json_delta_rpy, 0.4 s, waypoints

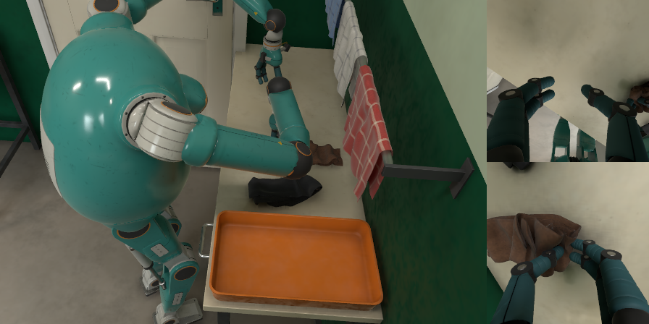R 467 -46 799, 18 -11 -98, -82 53 -21, 8, tips 0 -15 146, 12 12 147, -12 9 147. L 512 181 890, 1 -1 -100, 19 -98 1, 40, tips 0 29 146, 12 -28 146, -12 -28 147. Base. Camera -131 -856 1760, 33 61 -72, 90 -44 4

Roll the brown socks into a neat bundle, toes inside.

{"right": {"position": {"x": 2.7, "y": -2.6, "z": -3.0}, "rotation": {"roll": -0.6, "pitch": -0.4, "yaw": 0.0}, "grip": 0.00, "thumb": {"thumb_x": 0.0, "thumb_y": -2.8, "thumb_z": -0.4}, "index": {"index_x": 0.0, "index_y": -10.2, "index_z": -0.8}, "middle": {"middle_x": 0.0, "middle_y": -9.8, "middle_z": -0.6}}, "left": {"position": {"x": 0.5, "y": -0.1, "z": -0.1}, "thumb": {"thumb_x": 0.0, "thumb_y": 0.4, "thumb_z": -0.1}, "index": {"index_x": 0.0, "index_y": -0.1, "index_z": -0.1}, "middle": {"middle_x": 0.0, "middle_y": -0.1, "middle_z": -0.1}}, "base": {"forward": 0.1, "left": 0.1, "turn_left": 0.0}}
